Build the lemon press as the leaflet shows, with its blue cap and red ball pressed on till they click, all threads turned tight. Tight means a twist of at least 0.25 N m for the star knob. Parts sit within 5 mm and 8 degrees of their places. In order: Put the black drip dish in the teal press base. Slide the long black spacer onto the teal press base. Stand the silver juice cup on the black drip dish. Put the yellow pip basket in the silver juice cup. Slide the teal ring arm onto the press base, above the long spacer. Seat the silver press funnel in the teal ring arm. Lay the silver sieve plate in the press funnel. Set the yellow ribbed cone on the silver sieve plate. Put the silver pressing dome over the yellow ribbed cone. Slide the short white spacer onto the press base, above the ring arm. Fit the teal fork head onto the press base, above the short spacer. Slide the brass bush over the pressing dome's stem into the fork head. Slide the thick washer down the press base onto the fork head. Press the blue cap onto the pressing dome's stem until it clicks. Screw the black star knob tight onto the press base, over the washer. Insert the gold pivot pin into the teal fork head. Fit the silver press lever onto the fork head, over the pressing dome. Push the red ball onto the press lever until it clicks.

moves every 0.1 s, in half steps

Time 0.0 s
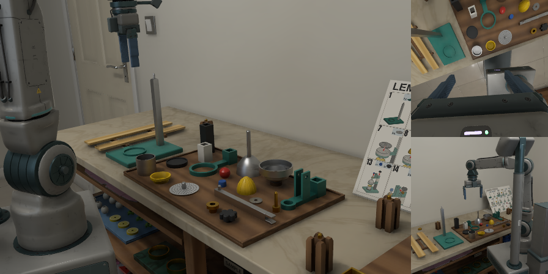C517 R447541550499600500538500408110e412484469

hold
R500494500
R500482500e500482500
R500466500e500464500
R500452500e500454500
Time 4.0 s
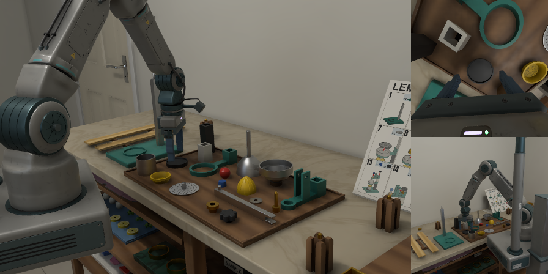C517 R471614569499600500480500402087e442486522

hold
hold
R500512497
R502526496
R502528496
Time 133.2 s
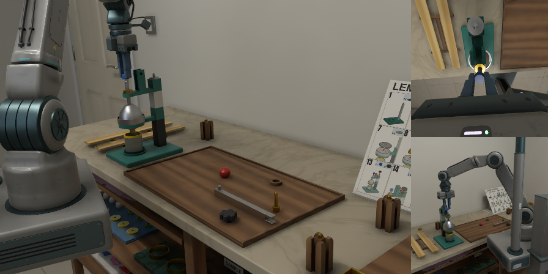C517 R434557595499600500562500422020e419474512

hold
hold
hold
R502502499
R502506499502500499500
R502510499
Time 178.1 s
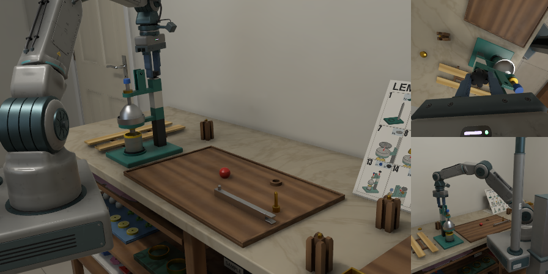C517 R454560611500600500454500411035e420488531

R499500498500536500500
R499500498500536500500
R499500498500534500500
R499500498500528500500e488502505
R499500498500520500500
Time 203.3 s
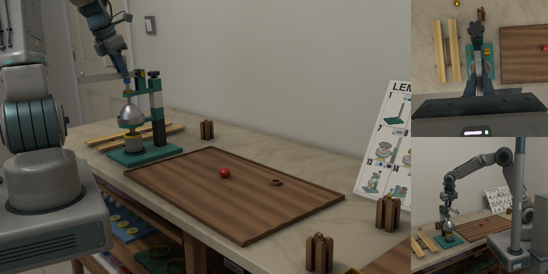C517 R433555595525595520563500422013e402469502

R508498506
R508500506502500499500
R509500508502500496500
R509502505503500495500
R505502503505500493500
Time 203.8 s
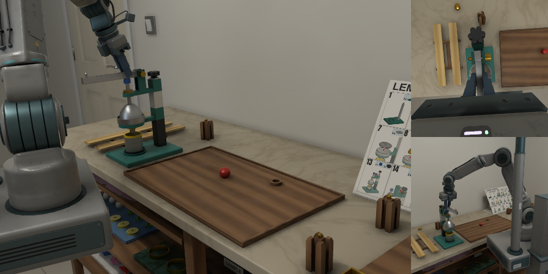C517 R435556596527594521562500422013e402470503

R503502500505500493500
hold
hold
R500502500500500500510
hold
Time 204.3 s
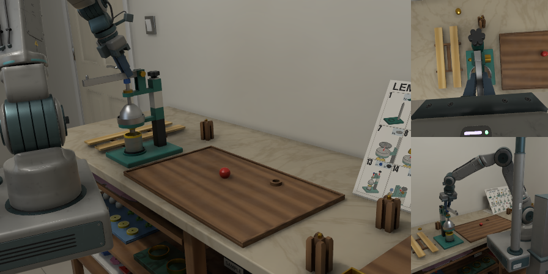C517 R436556597530592524562500422015e401469503

hold
hold
hold
hold
R502472499
R508446494
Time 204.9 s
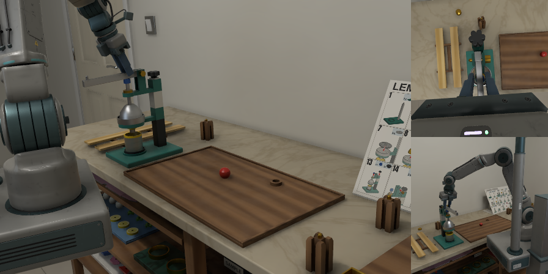C517 R436555597531592524562499422023e401469502

R528432474498500504500
R551442455495500507528
R571476442492500509500
R578514434490500510500
R581536431492500512500
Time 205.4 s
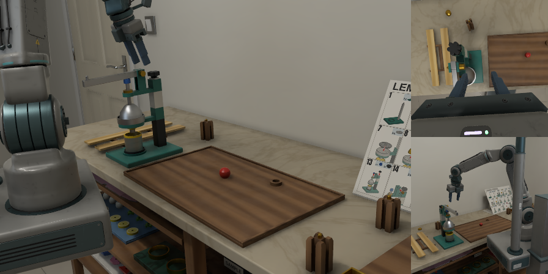C517 R451546584524595519563500422051e408466494

R581542431493500511500
R579546432492500509500
R576552435492502509500
R574560439492502509500
R571564439492500509500e521510529
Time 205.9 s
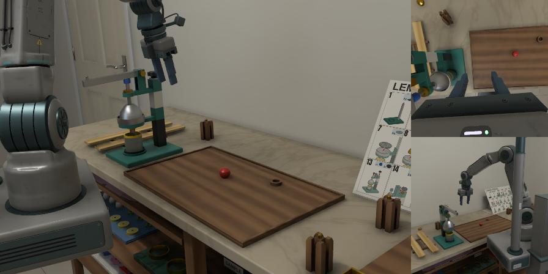C517 R471560568515598512562500422051e415466494

R568570441492500509500
R564574445494500508500
R563580448494500508500
R559582449494500508500
R557584450495500507500
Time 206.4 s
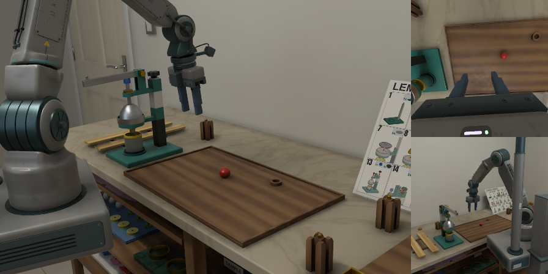C517 R488580554508599507562500422051e424471505

R556584451495500507500
R557584450495500507500
R559584452494500508500
R557582453494502508500
R553580454495502507500e567550531
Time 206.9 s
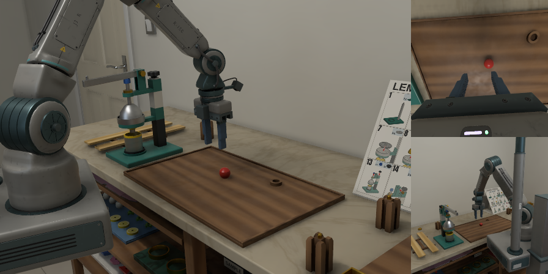C517 R502602542501600501562501421051e442481515

R539568465
R522552479498500501500
R509528492
R502512499
R500500500
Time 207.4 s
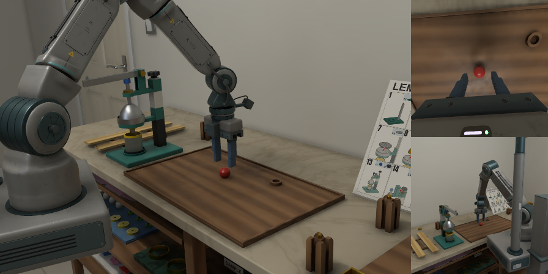C517 R507611538500600500562500421051e450488518

hold
R500502500
R499524498
R499544498
R499546498
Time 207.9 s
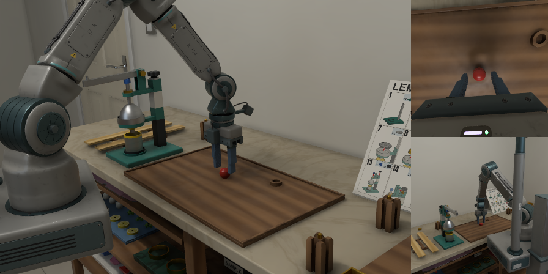C517 R507617538500600500562500421051e452490519

R498534501
R500516500
R500506500
R500500500
R499500498500500500470
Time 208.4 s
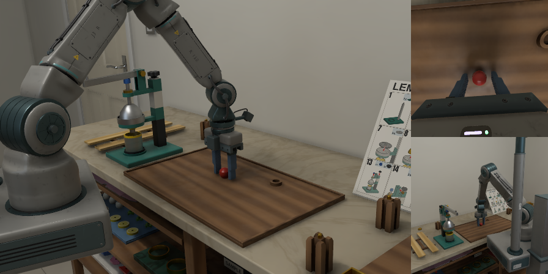C517 R507620538500600500562500421051e455492521

hold
R500500500
hold
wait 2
R494474502
R484450506
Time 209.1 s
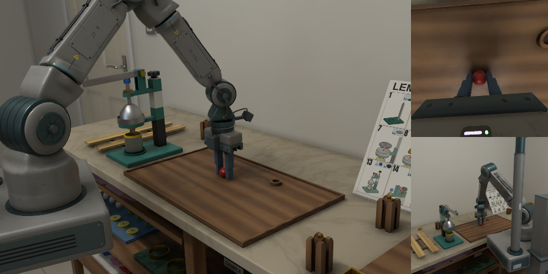C517 R506619538500600500562500421030e454492520

R460432515
R437430524
R420430532
R416432533
R416432533500500500500
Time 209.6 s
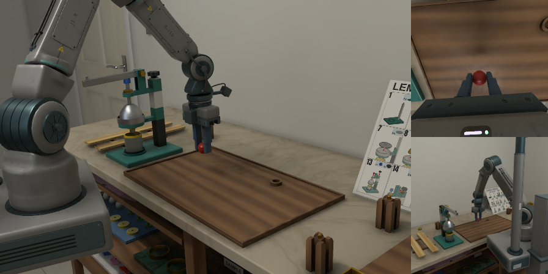C517 R490601544500600500562500421030e436479515

R416432533e424460467
R414432534
R413434535
R414434534500500500500
R414432531
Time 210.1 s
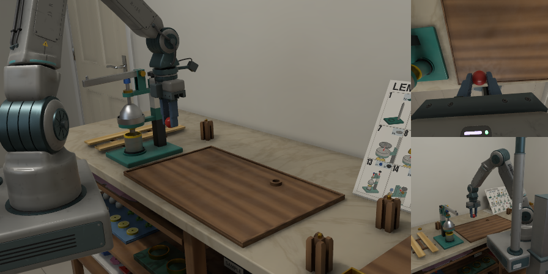C517 R468584553501600501562500421030e419470504

R414432534
R414434534
R414434534
R414432534
R416432533502500499500
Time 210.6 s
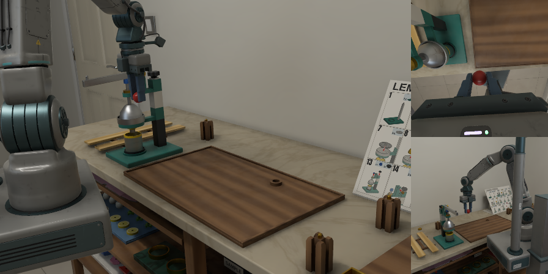C517 R446566561501600501562500421030e412465491

R414432534
R414432534
R414434534
R416434533
R416436533500498500500
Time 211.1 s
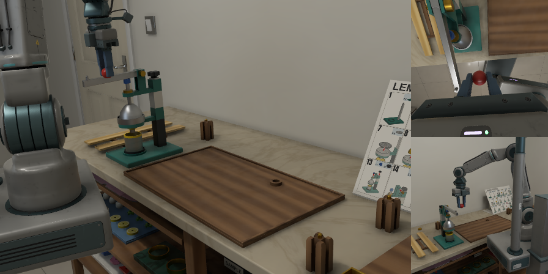C517 R424549569501600501562500421030e409464486

R419454533
R426482530
R453514518
R481534508
R497528500
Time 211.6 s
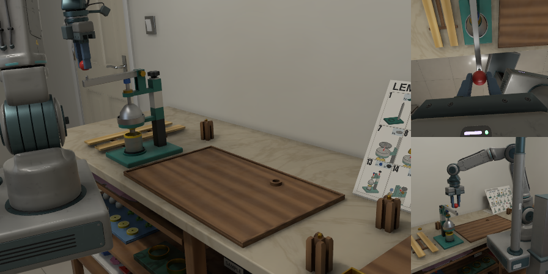C517 R409545575502600501562500422030e405465489

hold
hold
hold
R501502502
R501504502503500500500
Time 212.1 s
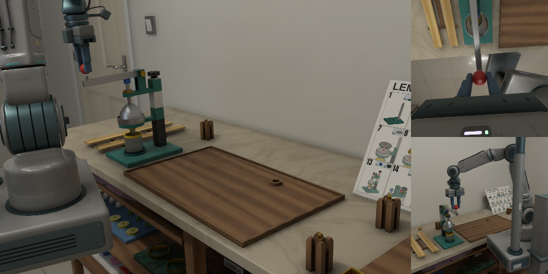C517 R409548575501600501562500422030e405465490

R501504502504500502500
R502506499
R502510499
R500512500
R500512500
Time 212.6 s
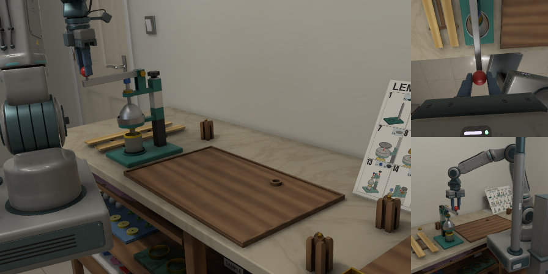C517 R409550575501600503562502422030e406465489

R500512500
R500512500
R500512500
R500512500
R502512499
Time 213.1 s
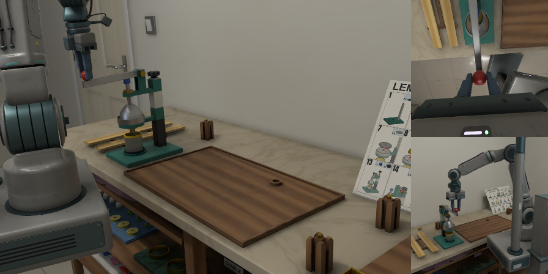C517 R409552575501600503562502422030e405465490

R503516500e491500505
R503518500
R501520502
R503524500
R503528500
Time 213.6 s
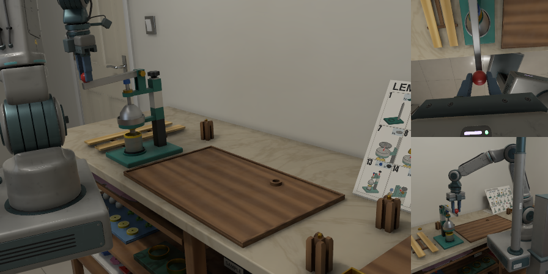C517 R408554575500600504563503422030e404465491

R504528502
R504532502
R504532502
hold
hold
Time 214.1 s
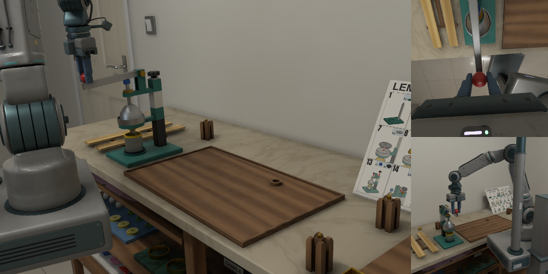C517 R408555575500600504563503422030e404465491

hold
R504516502
R504508502
R504498502
R504490502
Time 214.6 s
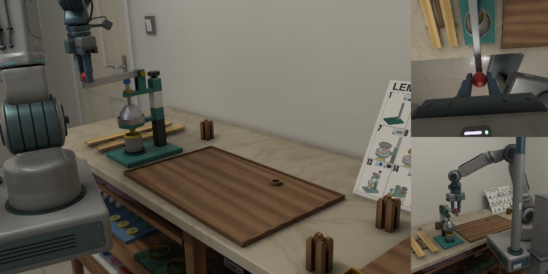C517 R409554575500600503562502422030e404465491

R504490502
R504494502500502500514
hold
R502500499500500500500
R500500500
hold
R500500500
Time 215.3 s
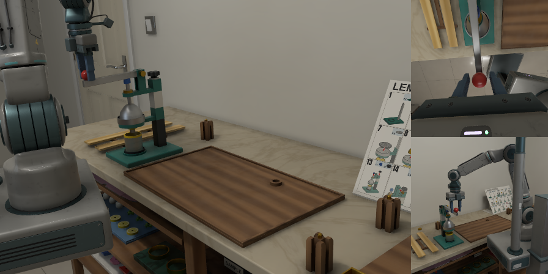C517 R409553576500600503562502422044e404465491

hold
hold
R500474500
R502448496
R505428481
R508428460
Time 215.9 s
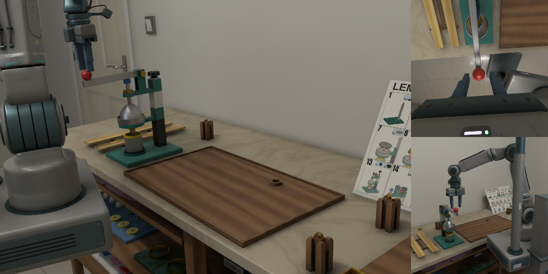C517 R410545574500600503562502422044e406464487

R512440436
R515458415
R518470402
R519478404
R516484422
